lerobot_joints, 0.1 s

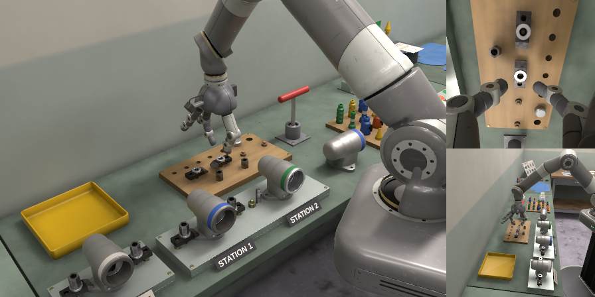R joints 11 42 -21 94 4 56 -31, 590 -259 916, 0 0 -100, 92 -40 0, 40, tips 0 -33 176, 30 123 158, 0 30 178, -30 124 157. Torso joints 777. Camera 28 748 1567, 42 -76 -50, -89 -46 -5
{"j1.pos": 10.7, "j2.pos": 41.7, "j3.pos": -20.9, "j4.pos": 93.8, "j5.pos": 3.6, "j6.pos": 56.1, "j7.pos": -30.6, "grip.pos": 26, "thumb_x.pos": 0.0, "thumb_y.pos": -33.0, "thumb_z.pos": 175.9, "index_x.pos": 30.3, "index_y.pos": 123.3, "index_z.pos": 158.3, "middle_x.pos": 0.0, "middle_y.pos": 30.5, "middle_z.pos": 177.8, "ring_x.pos": -30.3, "ring_y.pos": 124.5, "ring_z.pos": 157.0, "t1.pos": 777.1}

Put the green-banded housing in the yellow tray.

{"j1.pos": 10.7, "j2.pos": 41.7, "j3.pos": -20.9, "j4.pos": 93.7, "j5.pos": 3.6, "j6.pos": 56.1, "j7.pos": -30.6, "grip.pos": 46, "thumb_x.pos": 0.0, "thumb_y.pos": -57.0, "thumb_z.pos": 181.9, "index_x.pos": 30.3, "index_y.pos": 112.3, "index_z.pos": 166.3, "middle_x.pos": 0.0, "middle_y.pos": 49.5, "middle_z.pos": 181.8, "ring_x.pos": -30.3, "ring_y.pos": 111.5, "ring_z.pos": 167.0, "t1.pos": 777.1}
